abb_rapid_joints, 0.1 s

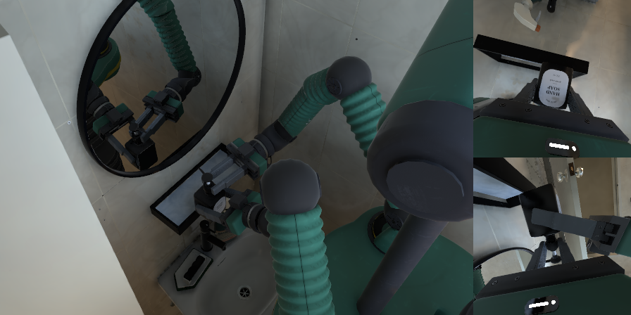R joints 17 44 4 114 85 84 -158, 493 -33 1341, 19 98 -8, -98 19 0, 28. L joints -35 33 15 136 -126 64 164, 493 -26 1277, 91 0 -42, 0 100 0, 65. Torso joints 941. Base. Camera 53 422 2218, 39 -50 -77, -78 -62 0
T_ROB_R: MoveAbsJ [16.6,44.4,3.8,113.9,84.8,84.4,-158.4], vmax, fine, tool0;
T_ROB_R: g_MoveTo 28.4;
T_ROB_L: MoveAbsJ [-34.9,33.4,15.0,135.9,-126.5,64.3,164.2], vmax, fine, tool0;
T_ROB_L: g_MoveTo 65.4;
Set_torso [940.6];
Set_base [0.0,0.0,0.0];

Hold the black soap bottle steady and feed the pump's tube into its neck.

T_ROB_R: MoveAbsJ [17.0,45.7,4.1,113.5,84.9,85.2,-159.5], vmax, fine, tool0;
T_ROB_R: g_MoveTo 0.3;
T_ROB_L: MoveAbsJ [-34.9,33.3,15.0,136.2,-126.5,64.6,164.6], vmax, fine, tool0;
T_ROB_L: g_MoveTo 55.4;
Set_base [-0.2,0.0,0.0];
